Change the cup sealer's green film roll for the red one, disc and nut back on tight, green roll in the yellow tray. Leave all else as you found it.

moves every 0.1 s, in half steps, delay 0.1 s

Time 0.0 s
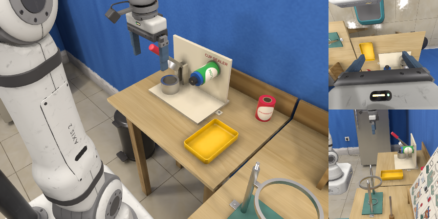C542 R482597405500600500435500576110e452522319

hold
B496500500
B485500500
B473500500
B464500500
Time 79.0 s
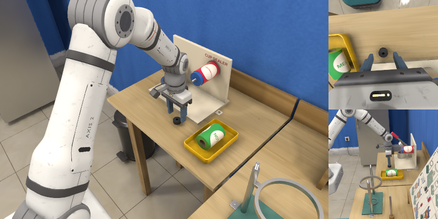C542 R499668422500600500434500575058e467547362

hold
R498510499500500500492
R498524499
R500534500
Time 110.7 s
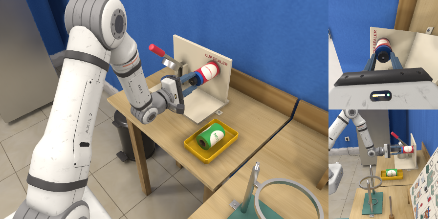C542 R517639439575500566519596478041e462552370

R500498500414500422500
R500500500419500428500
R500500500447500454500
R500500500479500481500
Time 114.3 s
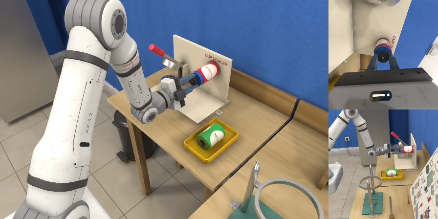C542 R517639440575500566481404522030e461552371

hold
R500500500508500506500
R500500500518500516500
R500500500524500521500
R500500500524500521500
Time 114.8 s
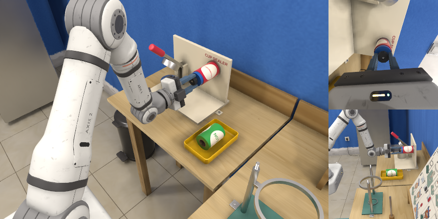C542 R517639440575500566485403517030e461552371

R500500500516500515500
hold
hold
R500500500503500502511
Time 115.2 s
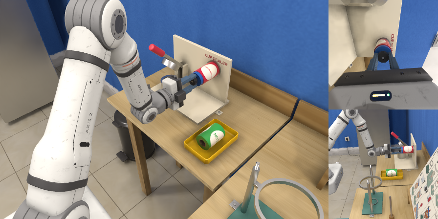C542 R517639440575500566494400507030e461552371

hold
hold
hold
R498498499502500501529
R489498492
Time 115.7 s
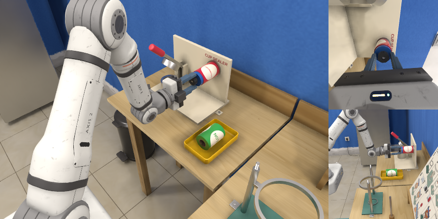C542 R517639440575500566495400506045e461552371

R477498480500500500540
R458488463500500500540
R442474451500500500540
R437454447502500501534
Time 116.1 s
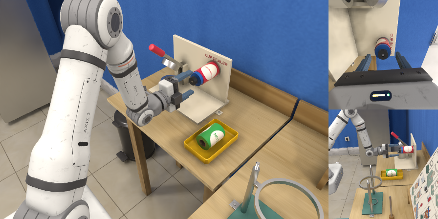C542 R513638436575500566495400506076e459550369

R444444452
R461450465
R477466480
R490484493
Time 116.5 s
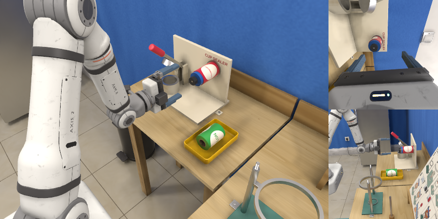C542 R501627425575500566495400506110e449539358

hold
hold
hold
hold
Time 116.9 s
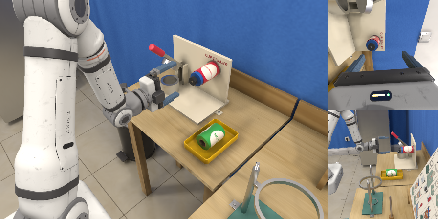C542 R500626425575500566495400506110e449539357

hold
hold
hold
hold
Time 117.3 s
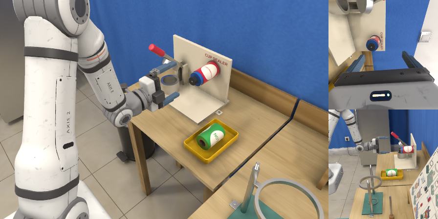C542 R500626425575500566495400506110e449539357

hold
hold
hold
hold
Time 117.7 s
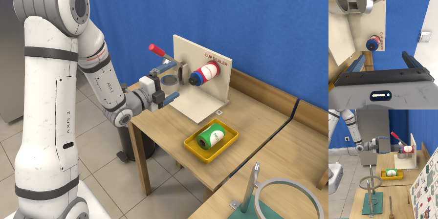C542 R500626425575500566495400506110e449539357

done
